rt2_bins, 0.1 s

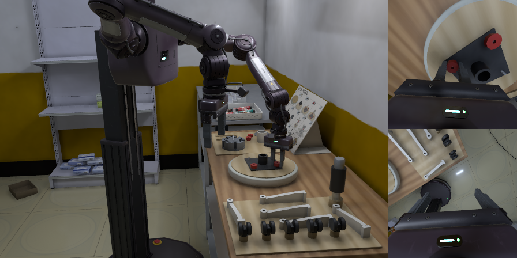R 443 -321 337, 0 0 -100, 0 -100 0, 110. L 542 179 67, 0 0 -100, -97 23 0, 27. Base. Camera 798 -1302 693, -38 88 -30, 92 39 -3

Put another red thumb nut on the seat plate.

0 128 128 128 128 128 128 0 128 128 128 128 128 128 162 128 128 128
